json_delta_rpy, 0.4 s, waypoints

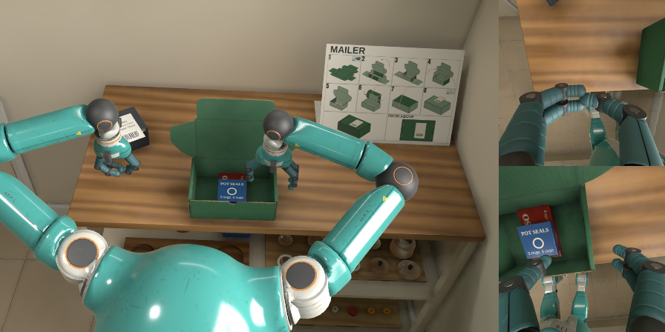R 473 -138 125, 14 1 -99, 2 -100 -1, 92, tips 0 -55 145, 12 54 146, -12 54 146. L 417 253 149, 14 -1 -99, 1 -100 1, 0, tips 0 6 129, 12 -3 130, -12 -3 130. Base. Camera -496 -144 1234, 67 5 -74, 12 -99 4

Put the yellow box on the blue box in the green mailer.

{"right": {"position": {"x": -0.6, "y": 0.2, "z": 0.3}, "rotation": {"roll": 0.4, "pitch": 0.3, "yaw": 0.0}, "thumb": {"thumb_x": 0.0, "thumb_y": -0.5, "thumb_z": 0.0}, "middle": {"middle_x": 0.0, "middle_y": 0.3, "middle_z": -0.3}}, "left": {"position": {"x": -0.7, "y": -0.1, "z": 0.3}, "rotation": {"roll": -0.1, "pitch": -0.1, "yaw": 0.0}, "thumb": {"thumb_x": 0.0, "thumb_y": 0.2, "thumb_z": -0.2}, "index": {"index_x": 0.0, "index_y": -0.2, "index_z": -0.3}, "middle": {"middle_x": 0.0, "middle_y": 0.8, "middle_z": -1.2}}, "base": {"forward": 4.6, "left": -54.6, "turn_left": -5.0}}
